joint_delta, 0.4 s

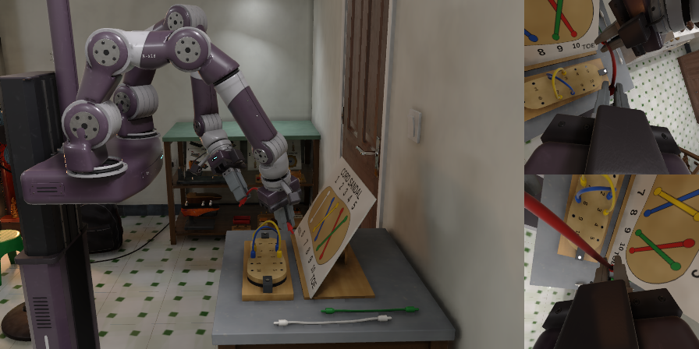R joints -2 21 55 73 -135 -25 19, 490 -111 990, 19 30 -93, 81 49 32, 12. L joints -30 19 35 121 -24 -39 29, 380 -60 1047, 43 -54 -73, -50 -81 30, 12. Torso joints 841. Base. Camera 428 -1221 1433, 0 96 -27, 100 -1 -1

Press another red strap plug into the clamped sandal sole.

R488511491500499496516488 L493514518485530470469488 B500500500
